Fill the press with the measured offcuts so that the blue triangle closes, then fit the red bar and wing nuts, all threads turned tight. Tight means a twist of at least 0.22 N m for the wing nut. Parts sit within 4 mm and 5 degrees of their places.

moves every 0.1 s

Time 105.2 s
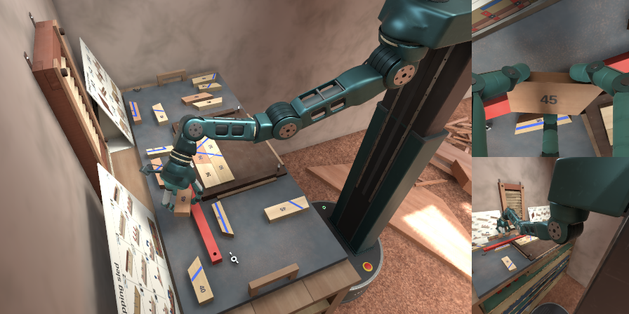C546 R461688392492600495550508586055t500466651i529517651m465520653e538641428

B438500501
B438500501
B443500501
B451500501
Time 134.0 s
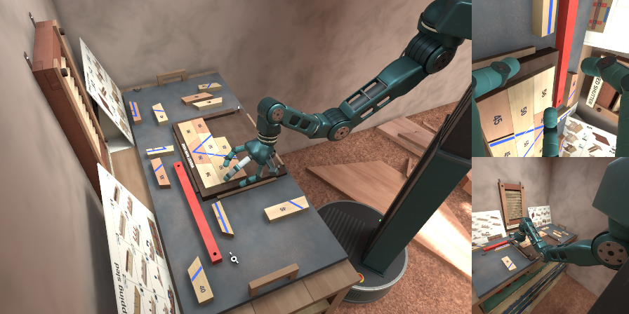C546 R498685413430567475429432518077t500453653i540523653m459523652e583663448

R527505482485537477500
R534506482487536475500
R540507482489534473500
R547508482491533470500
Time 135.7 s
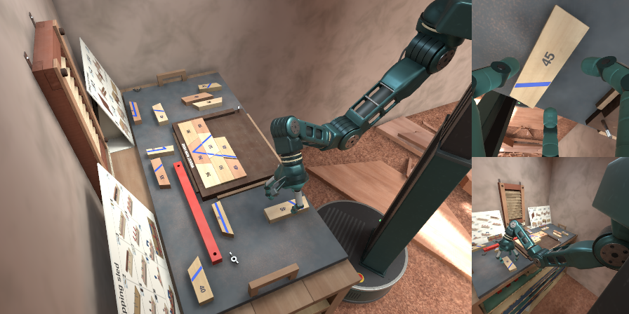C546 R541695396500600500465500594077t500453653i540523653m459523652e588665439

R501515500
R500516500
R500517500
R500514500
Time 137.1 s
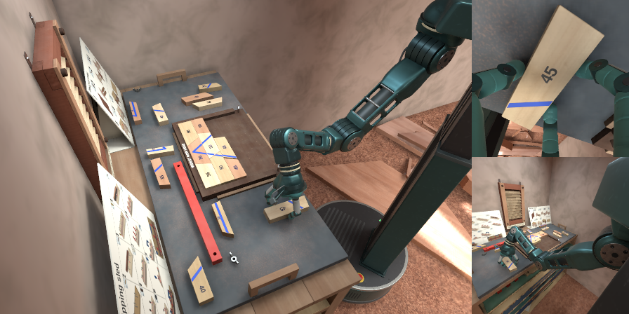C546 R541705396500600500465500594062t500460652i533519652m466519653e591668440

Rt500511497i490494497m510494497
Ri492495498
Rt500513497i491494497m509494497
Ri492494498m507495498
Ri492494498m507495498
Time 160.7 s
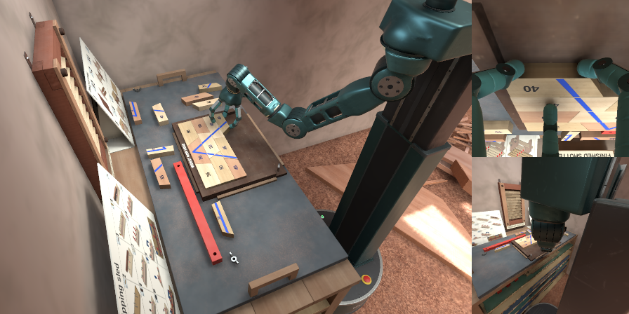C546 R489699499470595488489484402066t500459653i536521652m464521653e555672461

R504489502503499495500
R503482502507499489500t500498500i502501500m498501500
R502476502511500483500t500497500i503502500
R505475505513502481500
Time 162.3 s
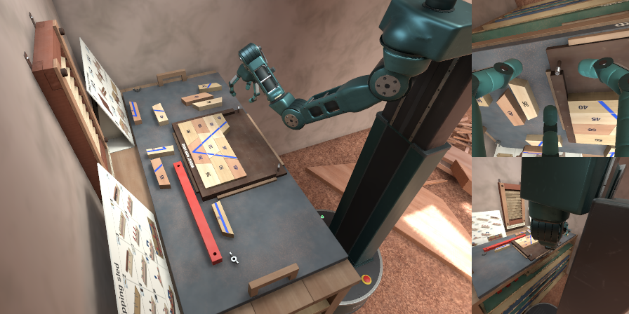C546 R510683523485598513465507407070t500457653i537521652m463522653e556668468

B499500510
B499500518
B498500526
R500500499 B498500533
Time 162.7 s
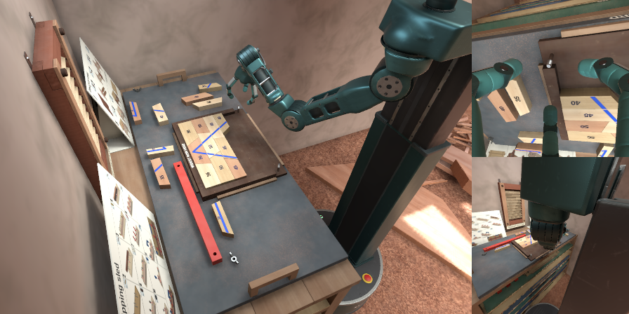C546 R507683518484598512469507405070t500457653i537521652m463522653e555668465

B498500540
R500500499 B498500547
B497500554
B496500559
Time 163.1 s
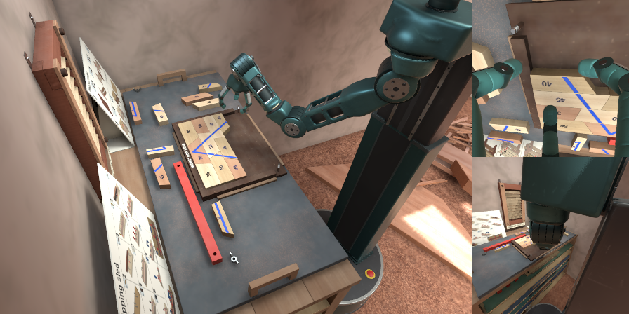C546 R499683501483598510482507402070t500457653i537521652m463522653e553668456

B496500564
B496500568
R500500499 B496500574
B495500577
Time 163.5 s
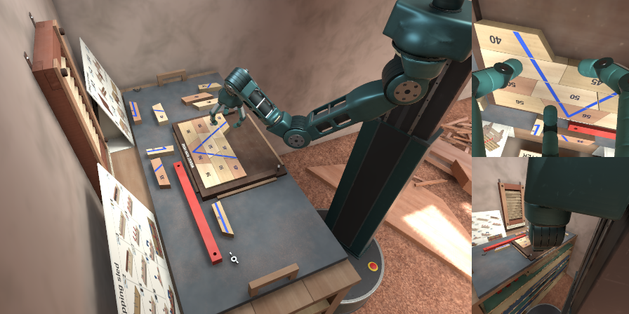C546 R492683480481598507499507400070t500457653i537521652m463522653e553668443

B495500581
B495500583
B495500585
B495500586
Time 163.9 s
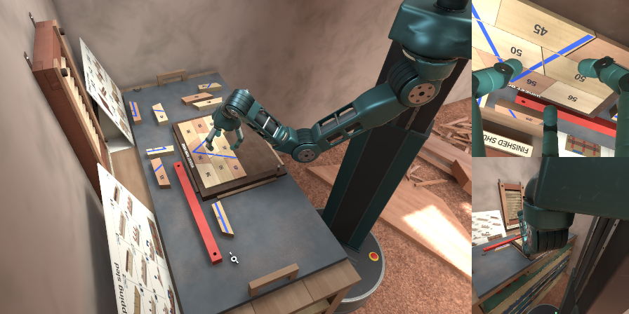C546 R488683444480598502526507404070t500457653i537521652m463522653e556668426

B495499588
B495499587
B495499587
B495499585
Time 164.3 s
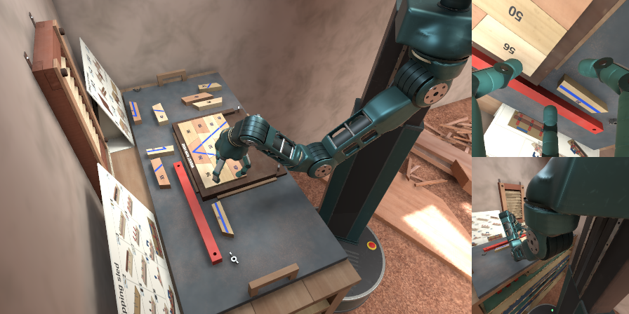C546 R493683410480598497549507413070t500457653i537521652m463522653e564668410

B495499583
B495499581
B496499577
B496499573
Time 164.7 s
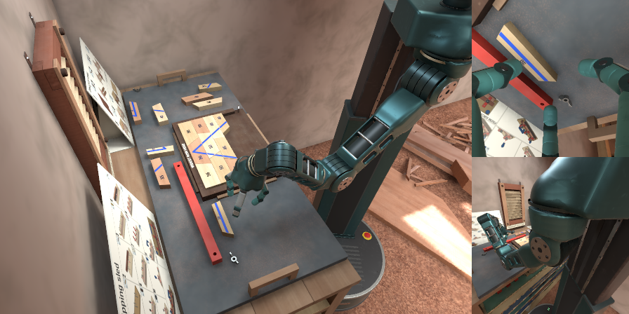C546 R506683381482598492568507427070t500457653i537521652m463522653e574668398

B496499568
B496499563
B497500558
B497500552
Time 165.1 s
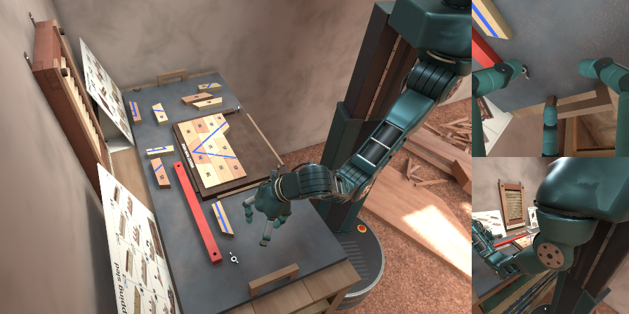C546 R520683361483598489581507442070t500457653i537521652m463522653e585668390

B497500546
R499500500 B498500539
B499500532
B499500525
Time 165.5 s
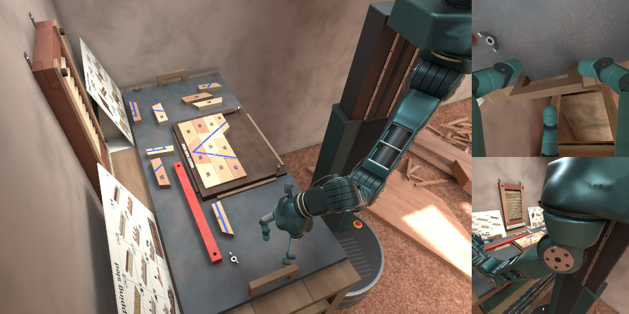C546 R531683349485598487587507452070t500457653i537521652m463522653e592668386

R500500501 B499500517
R499500501 B499500509
R499500501 B498500504
B492500503
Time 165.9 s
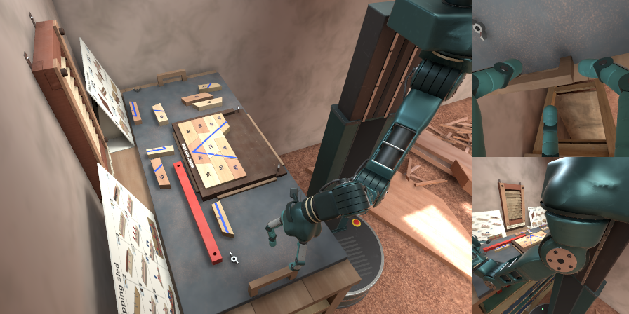C546 R535683347485598487589507455070t500457653i537521652m463522653e594668385

B482500506
B471499510
B462499513
B453499514
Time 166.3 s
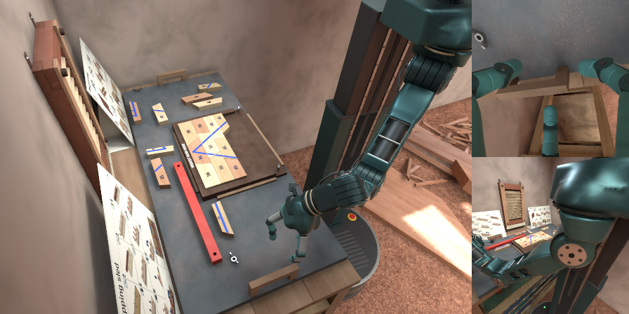C546 R535683353486598486590507458070t500457653i537521652m463522653e593668395

B446499516
B439499520
B435499523
B431498525
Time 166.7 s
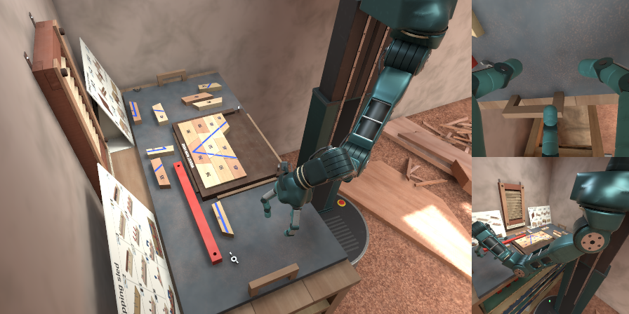C546 R533683372486598485593507463070t500457653i537521652m463522653e589668416

R500499501 B430498526
B430498525
R500500500 B431499523
B434499523
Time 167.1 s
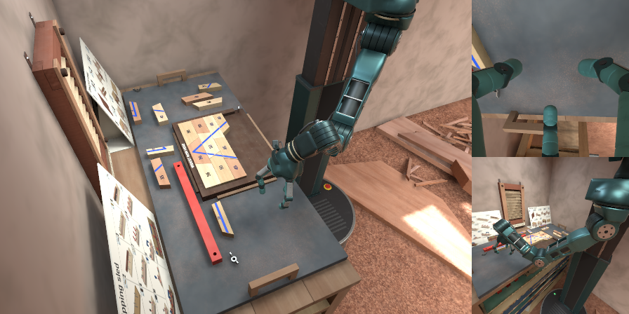C546 R531683394488598484595507470070t500457653i537521652m463522653e583668441

B439499522
B445499522
B452499518
B460499514
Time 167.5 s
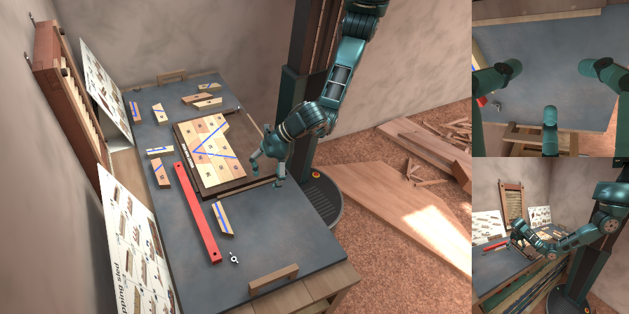C546 R528683409489598483597507475070t500457653i537521652m463522653e577668461

B469499510
B480500506
B490500503
R501501498 B497500499
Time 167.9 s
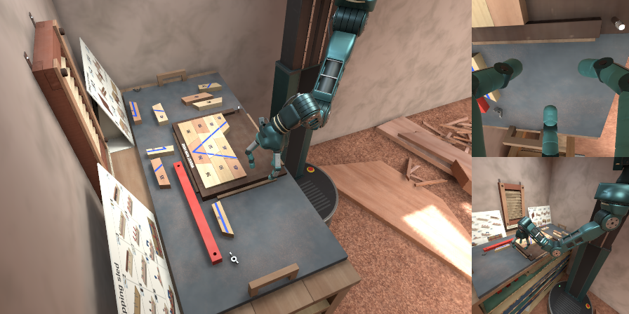C546 R525683418489598483597507478070t500457653i537521652m463522653e573668470

B499500492
B498500482
B496500471
R498499502 B494500461
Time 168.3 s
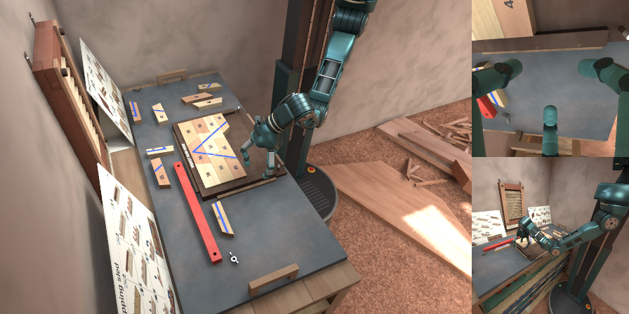C546 R521683420488598484596507474070t500457653i537521652m463522653e569668471

R498499502 B493500452
B492500445
R500500500 B491500438
R500500500 B489500431
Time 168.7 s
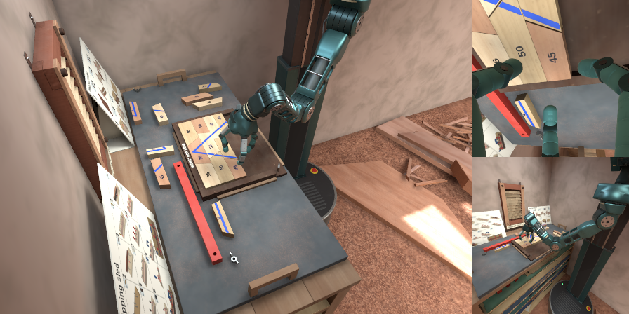C546 R503683435486598486592507461070t500457653i537521652m463522653e557668479

B488500425
B488500421
B488501417
R500500500 B488501414
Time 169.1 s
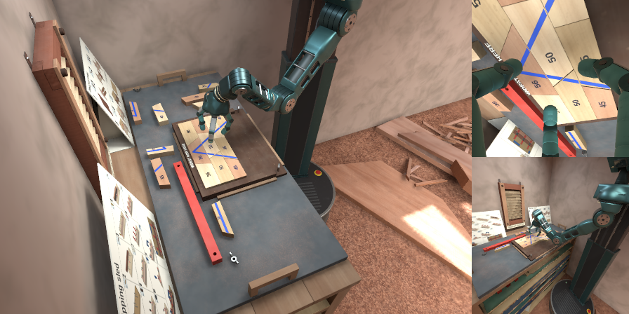C546 R477683465483598489579507440070t500457653i537521652m463522653e542668492

B487501414
B487501414
B487501415
B488501417
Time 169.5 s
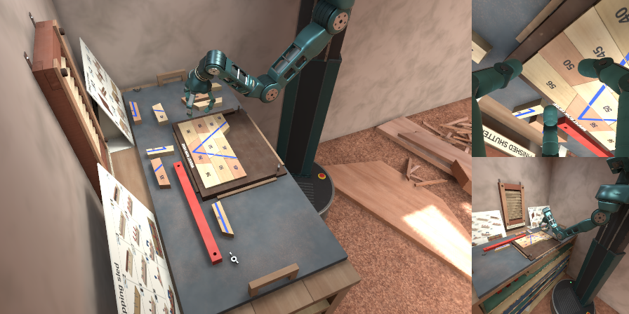C546 R460683500481598494562507422070t500457653i537521652m463522653e530668511

B488501422
B489501427
B490501432
B491500439
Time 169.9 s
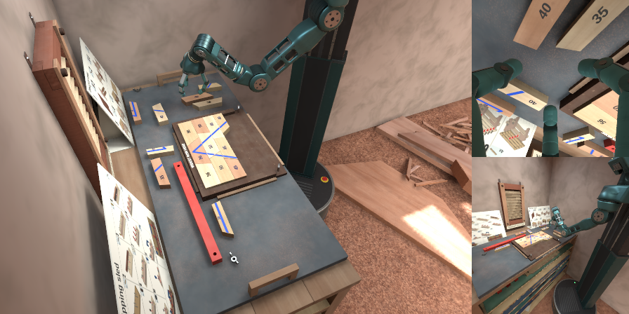C546 R453683530480598497546507412070t500457653i537521652m463522653e523668529

B492500447
B493500455
R501500498 B494500464
B496500473
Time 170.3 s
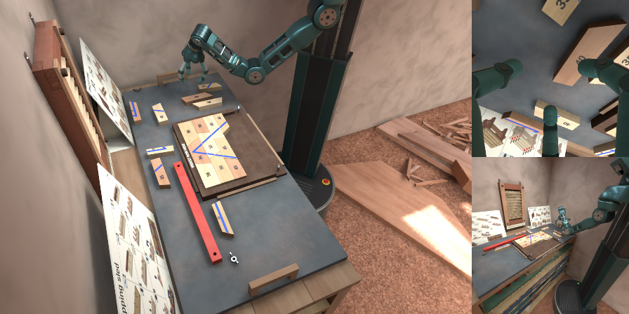C546 R451683556480598501531507405070t500457653i537521652m463522653e521668541

B497500483
R500500498
hold
hold
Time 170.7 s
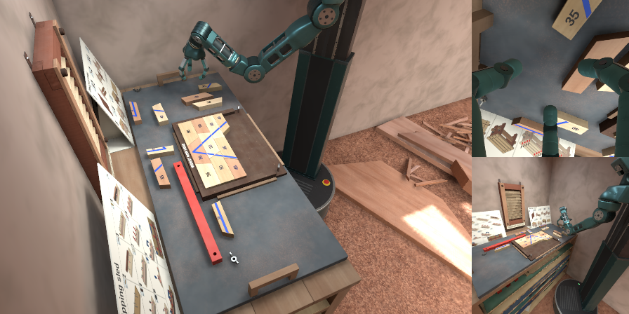C546 R452683560480598501528507404070t500457653i537521652m463522653e521668544

R500499500
hold
hold
hold
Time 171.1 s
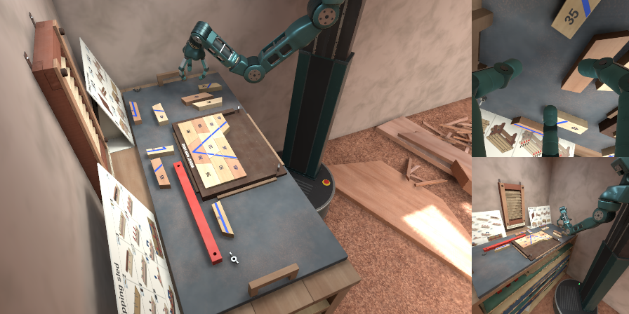C546 R452683560480598501529507404070t500457653i537521652m463522653e521668544

R504506490500498497500
R508512479500496493500
R511518470500495489500
R512520467500494488500
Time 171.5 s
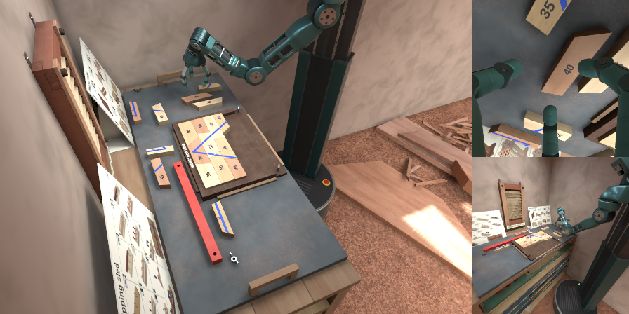C546 R455689551491600500535503406070t500457653i537521652m463522653e521669540

R510517472500495490500
R507512480500497493500
R503505490500498496500
R501501497
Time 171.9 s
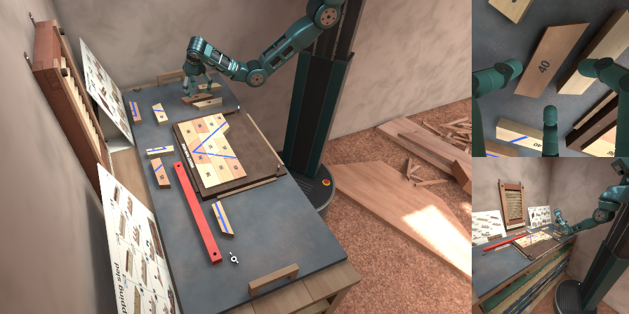C546 R458693544500600500539500408070t500457653i537521652m463522653e521668536

hold
hold
hold
R499504502
R498509503
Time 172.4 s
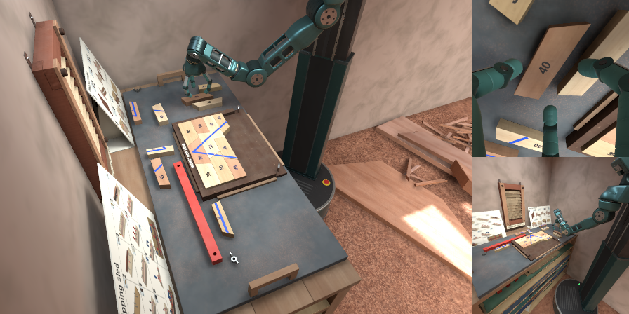C546 R458694544500600500539500408070t500457653i537521652m463522653e521668536

R498513502
R499514500
R500514500
R500513500
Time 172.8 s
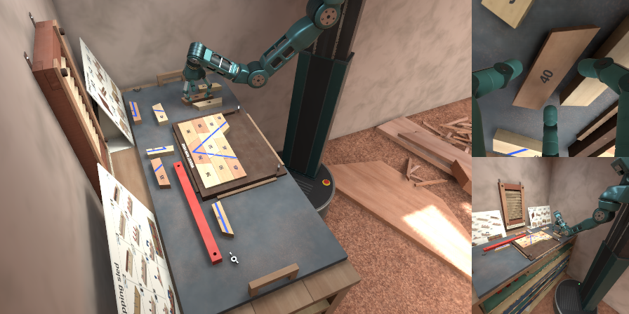C546 R457700544500600500539500408070t500457653i537521652m463522653e523670537

R500511500
R500509500
R501508500
R500506500
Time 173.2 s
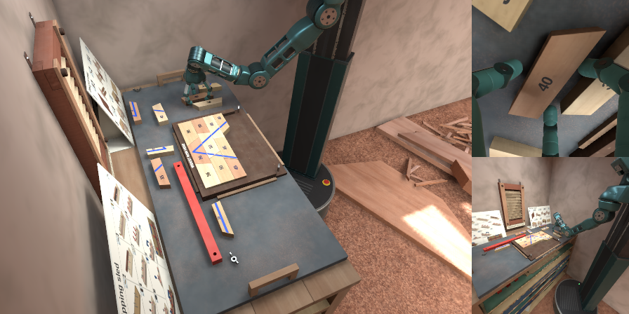C546 R457703544500600500539500408070t500457653i537521652m463522653e524671537

R500503500
hold
Rt500503500i498499500m502499500
Rt500509500i493496500m507496500
Rt500512500i490494500m510494500
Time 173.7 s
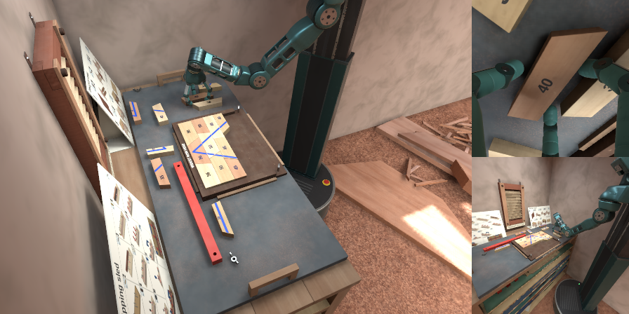C546 R457704544500600500539500408065t500460653i535520652m464521653e524672537

Rt500511500i490494500m511494500
Rt500503499i497498499m503498499
Rt500506497i494496497m506496497
Rt500511496i490494496m510494496
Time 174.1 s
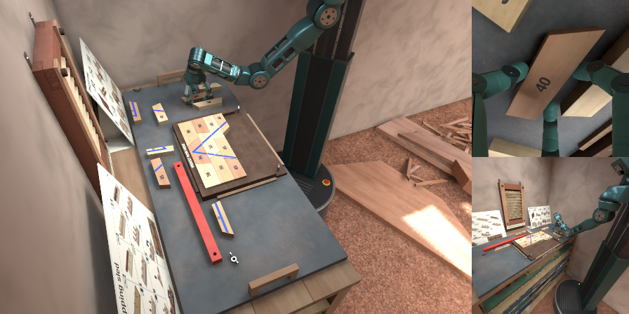C546 R457704544500600500539500408054t500464653i530517653m470517653e524672537

Rt500511496i489494496m511494496
Rt500512497i490494497m510494497
Rm510494497
Ri491495497
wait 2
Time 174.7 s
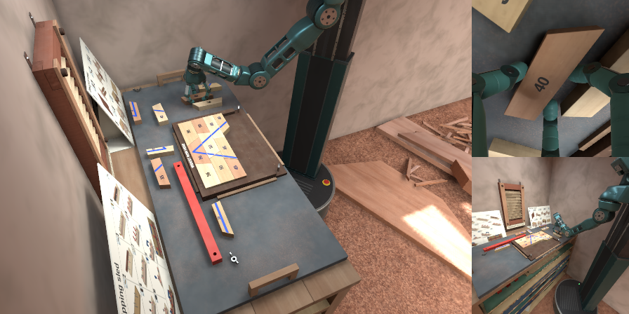C546 R457704544500600500539500408048t500463653i526515651m474515651e524672537

R500486500
R501472497500499500500
R505467482500492501500
R510473466500483501500
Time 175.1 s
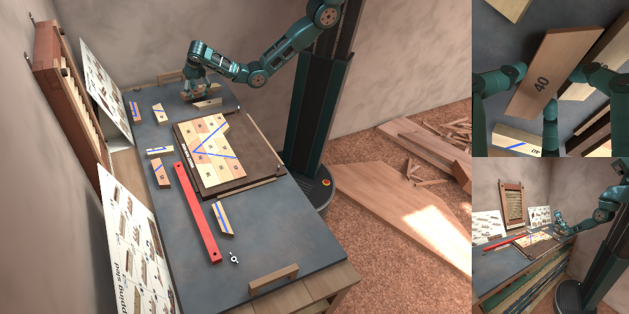C546 R458695542500600500543500410047t500463653i526515651m475515651e523670536

R516481453499475500500
R521488447500472499500
R526495446500470499500
R529498447500469499500
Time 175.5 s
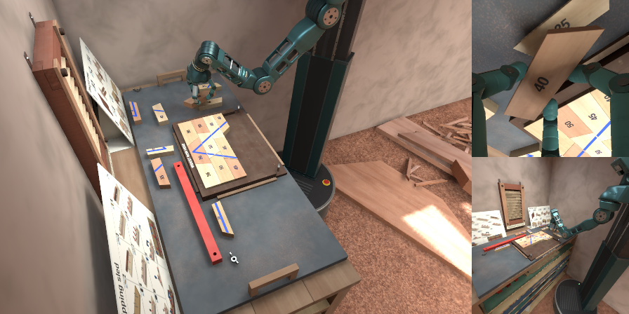C546 R466689520500600500574500433047t500463653i526515651m475515651e528672526

R532500449500469499500
R534500450500469499500i493495497m507495497
R536501451500468500500
R537500452499468501500i493495497m506495497
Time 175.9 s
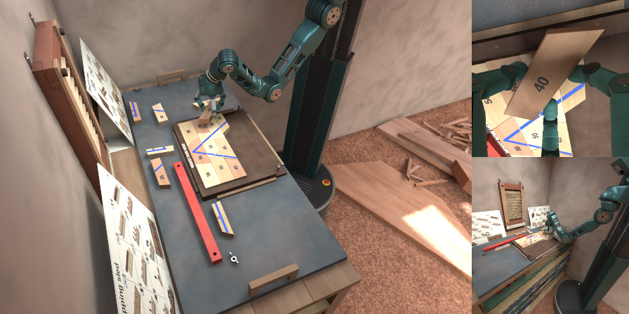C546 R479689499500600501596500473047t500463653i526515651m475515651e538677519

R540502454499468501500i494495498m506495498
R542504458499469501500i494495498m506495498
R542506464500471501500i494495498m506495498
R538507471500475501500i494495498m506495498
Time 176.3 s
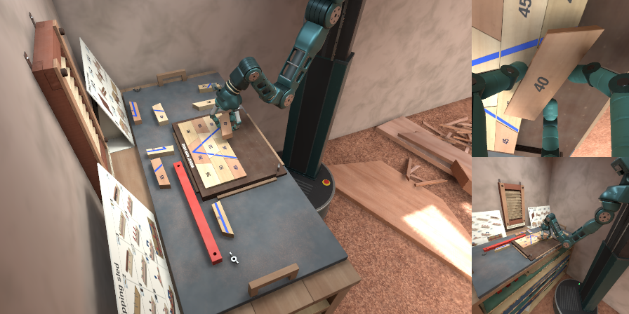C546 R496691481498600500598502518047t500463653i526515651m475515651e549681515

R529507479500481500500i494494497m506495497
R519505487500488499500i494494497m506495497
R509502493499494499500i494494498m506495498
Ri494494498m506495498
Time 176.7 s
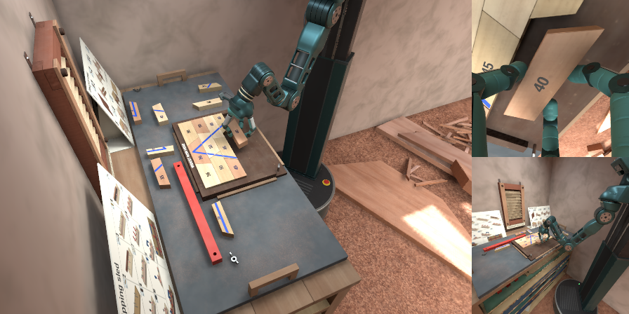C546 R505693474498600500593502538047t500463653i525515651m475515651e554683515

R500500500i494494498m506494498
Ri494494498m506494498
R500501500i494494498m506494498
R501507500500500501500i494494497m506494497
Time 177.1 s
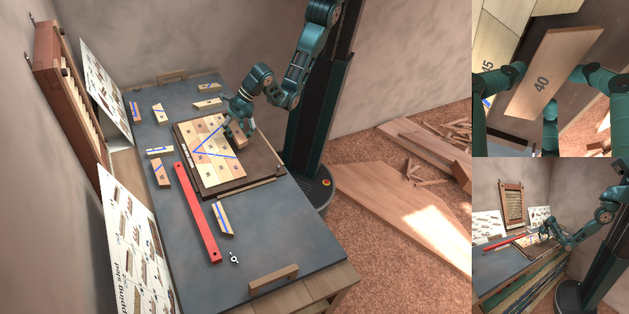C546 R505694474498600500593502538047t500463653i526515651m475515651e554683515

R501513500i494494497m506494497
R501515500i494494497m506494497
R500513500i495494498m505494498
R500510500t500514496i495494498m505494498
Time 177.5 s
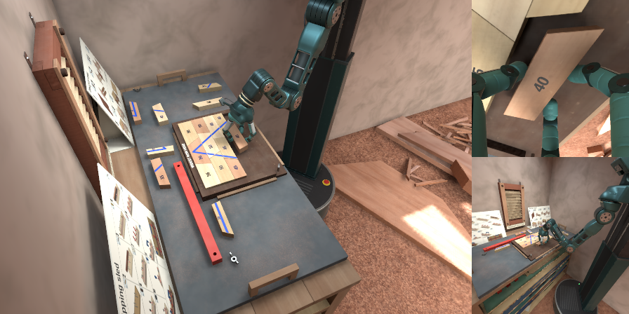C546 R505700474497600500592503538047t500463653i525515651m475515651e557686518

R500507500500500501500i495494498m505494498
R500504500i495493498m505494498
R500503500t500510497i496495498m504495498
Rt500503499i499498499m501498499
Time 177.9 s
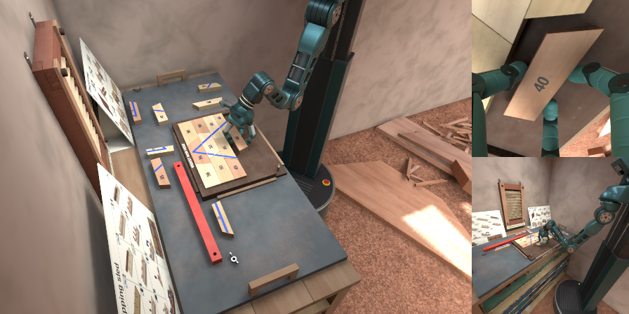C546 R505701474496600500592504538048t500462653i526515651m475515651e558686519

Rt500499500i501500500m499500500
Rt500499500i501501500m499501500
Rt500499500i502501500m498501500
Rt500498500i502501500m497501500
Rt500496500i507504501m493504501
Ri507504501m493504501
Rt500499500
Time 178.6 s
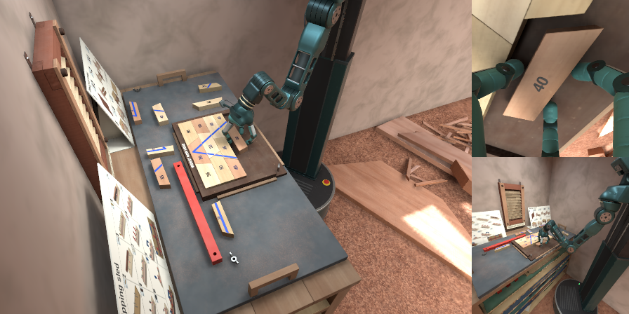C546 R505701474496600500592504538061t500457653i532518652m468518652e558686519

Rt500502500m497502501
R500500500500500501500
R501499500497500506500i501501500
R502497501494500513500
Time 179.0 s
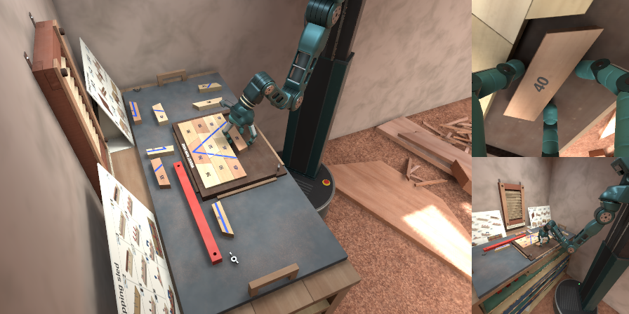C546 R505701473493600498592507538064t500459653i534520652m465520653e559687520

R503497502492500516500
R503497501492500516500
R501498501495500511500
R500499500497500506500
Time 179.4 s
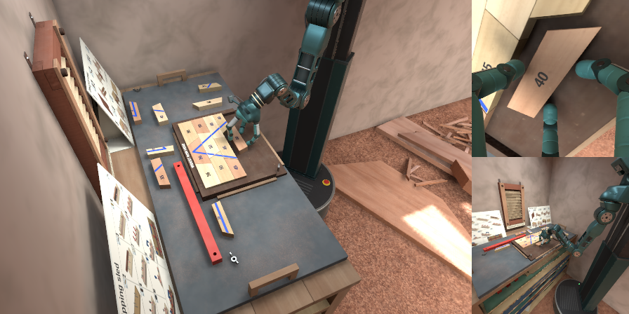C546 R506700474472595489588530536064t500459653i535520652m465520653e568691528

R496500498
R492500497500500501500
R490500496
R489500495
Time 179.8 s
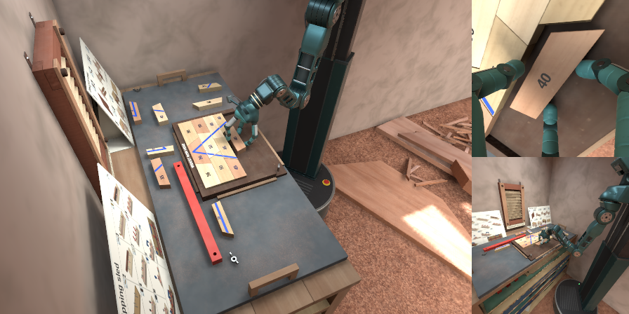C546 R503700473470595488588532536064t500459653i535520652m465520653e568691527

R490500495
R492500496
R495500498
R496500499
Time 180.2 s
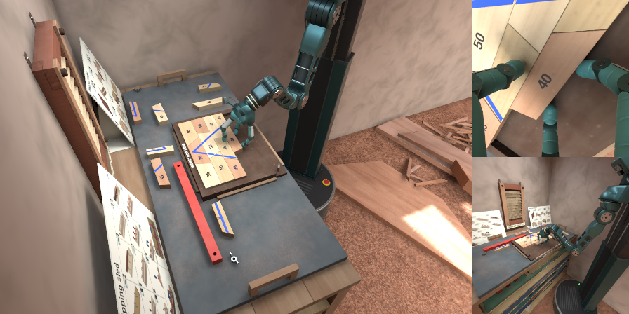C546 R500700471470595488588532536065t500459653i535520652m465520653e566690526

Ri500500501
hold
R497500499
hold
R498500499
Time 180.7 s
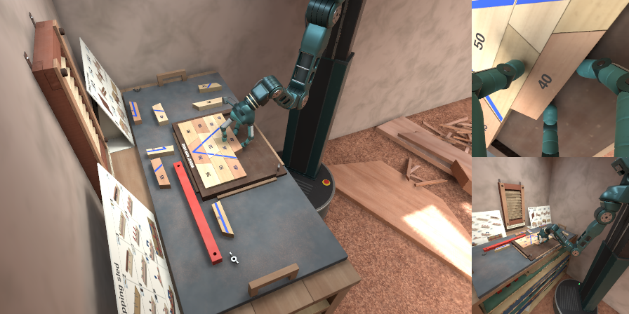C546 R500700471470595488588532536066t500459653i536521653m465520653e566690525

R501498500
R504495502500500500500i499499500
R504488502502500496500
R503481501503501491500t500498500i501501500m498501500
